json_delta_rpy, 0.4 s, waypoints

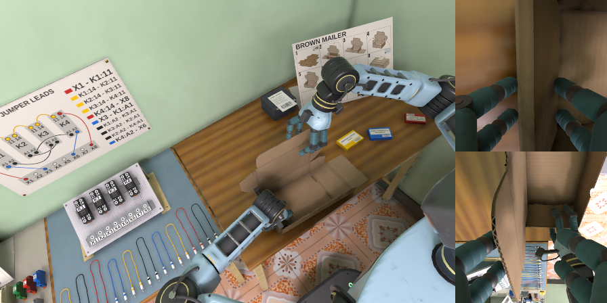R 462 -52 269, 8 40 -91, -100 6 -6, 48, tips 19 -32 131, 19 32 131, -19 32 131, -19 -32 131. L 401 97 34, 18 -18 -97, -8 -98 16, 32, tips 19 28 131, 19 -20 131, -19 -21 132, -19 34 132. Base. Camera 105 281 888, 59 -18 -79, -50 -85 -18

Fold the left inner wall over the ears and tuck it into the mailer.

{"right": {"position": {"x": 0.0, "y": 0.4, "z": 0.0}, "thumb": {"thumb_x": 0.0, "thumb_y": 0.4, "thumb_z": 0.0}, "index": {"index_x": 0.0, "index_y": 0.4, "index_z": 0.2}, "middle": {"middle_x": 0.0, "middle_y": 0.5, "middle_z": 0.1}, "ring": {"ring_x": 0.0, "ring_y": 0.0, "ring_z": -0.3}}, "left": {"position": {"x": 0.1, "y": 7.5, "z": -7.9}, "rotation": {"roll": 4.6, "pitch": 0.0, "yaw": 1.0}, "grip": 0.00, "thumb": {"thumb_x": 0.0, "thumb_y": -23.1, "thumb_z": -7.4}, "index": {"index_x": 0.0, "index_y": 28.6, "index_z": -13.9}, "middle": {"middle_x": 0.0, "middle_y": 33.3, "middle_z": -16.4}, "ring": {"ring_x": 0.0, "ring_y": -34.3, "ring_z": -11.5}}, "base": {"forward": 0.0, "left": 0.1, "turn_left": 0.0}}
